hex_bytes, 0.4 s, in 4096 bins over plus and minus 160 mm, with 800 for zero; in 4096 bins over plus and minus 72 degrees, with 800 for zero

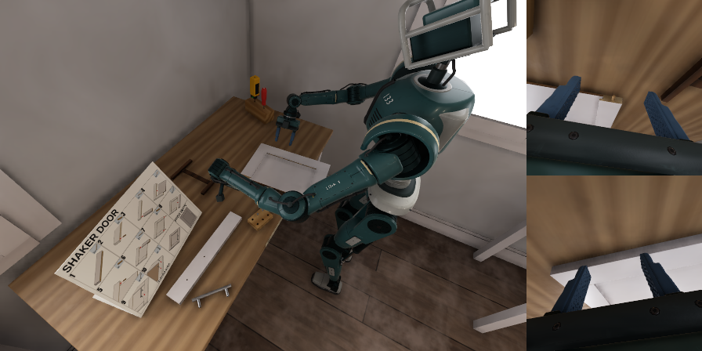R 125 864 990, -18 91 -38, 91 1 -42, 67. L -105 831 659, 16 91 37, -91 -2 42, 86. Base. Camera 1719, 2 75 66, 100 -2 0

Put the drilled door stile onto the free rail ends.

7CEB1B78B800800800643D3772D59881099D833390800800800
